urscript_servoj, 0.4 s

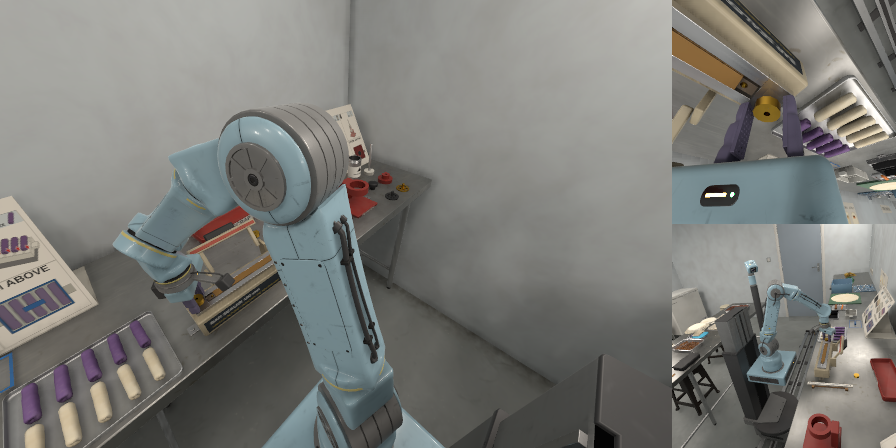R joints 15 13 36 120 -25 59 -44, 430 106 82, 0 0 -100, -81 58 0, 35. Torso joints 401. Base. Camera -2 121 551, 53 -58 -62, -74 -68 0
servoj([0.2603, 0.2224, 0.6231, 2.0861, -0.4443, 1.0282, -0.7685])
rq_move(131)
set_torso([0.401])
set_base([0.000, 0.000, 0.0000])

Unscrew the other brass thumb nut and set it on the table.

servoj([0.1106, 0.2350, 0.4662, 2.0466, -0.4155, 1.0375, 0.0176])
set_base([0.000, 0.000, -0.0001])
